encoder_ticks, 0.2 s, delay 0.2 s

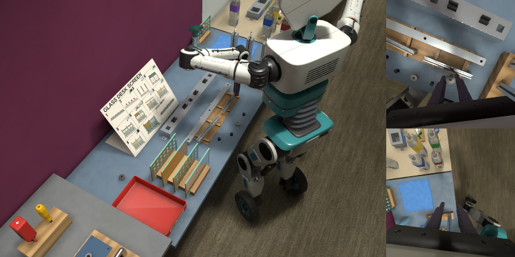R joints 120 53 -94 95 -70 108 -60, 440 -290 1118, 0 0 -100, -97 -25 0, 39. L joints 85 38 -109 128 73 -76 154, 308 127 812, 0 1 -100, 87 -49 0, 29. Torso joints 355. Base. Camera -737 989 2108, 56 -31 -77, -50 -87 -1
3412,2652,977,3132,1256,3275,1367,39,3020,2475,808,3508,2880,1186,3803,29,355,0,0,2048

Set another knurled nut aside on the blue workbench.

3412,2651,977,3131,1257,3275,1367,39,2942,2320,783,3509,2791,1171,3982,0,354,0,0,2048
